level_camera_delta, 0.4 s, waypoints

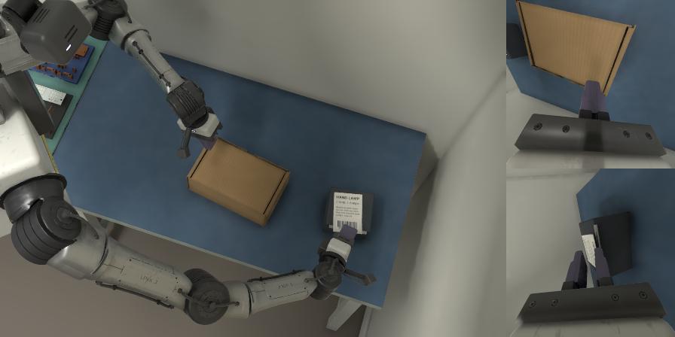R 310 1681 509, 46 38 80, -9 92 -38, 16. L -52 1616 737, 32 92 -20, -83 38 42, 0. Base. Camera 1780, 3 92 38, 100 -4 0

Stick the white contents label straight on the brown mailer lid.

R499503496497498499514 L500500500 B500500500
